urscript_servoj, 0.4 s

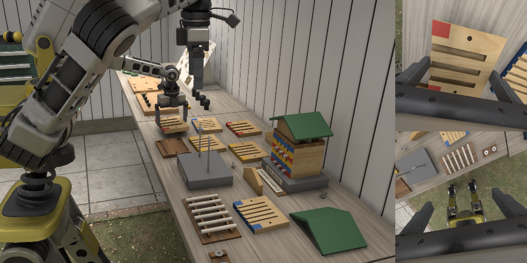R joints 144 15 -112 77 -39 99 -125, 399 -58 420, 0 0 -100, 0 -100 0, 110. L joints 108 86 -124 82 -86 74 -78, 366 559 52, 0 0 -100, 96 28 0, 110. Torso joints 433. Base. Camera 306 -923 666, 11 91 -41, 99 -11 1
servoj([2.5146, 0.2676, -1.9550, 1.3417, -0.6839, 1.7265, -2.1784]) # right
rq_move(0) # right
servoj([1.8762, 1.4930, -2.1591, 1.4305, -1.5057, 1.2936, -1.3626]) # left
rq_move(1) # left
set_torso([0.433])
set_base([0.000, 0.000, 0.0000])

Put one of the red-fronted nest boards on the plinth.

servoj([2.0053, 1.4922, -1.9836, 1.6042, -1.5372, 1.5870, -1.2020]) # left
rq_move(14) # left
